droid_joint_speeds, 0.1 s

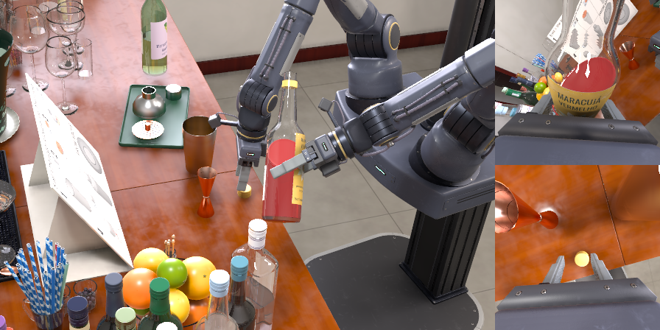R joints -32 51 -19 99 -12 30 -127, 495 -58 54, 15 2 -99, -40 -91 -8, 50. L joints 21 16 26 127 12 -21 -92, 529 169 245, 85 -23 -48, -52 -50 -69, 78. Torso joints 484. Base. Camera 1232 1271 1294, -39 -68 -62, -89 45 6

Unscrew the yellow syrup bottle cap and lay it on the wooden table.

[-0.29, -0.08, -0.38, 0.52, -0.59, -1.37, -0.15, 0.54, -0.01, 0.00, -0.01, 0.00, 0.01, 0.00, -0.01, 0.38, 0.000, 0.000, 0.000, 0.00]
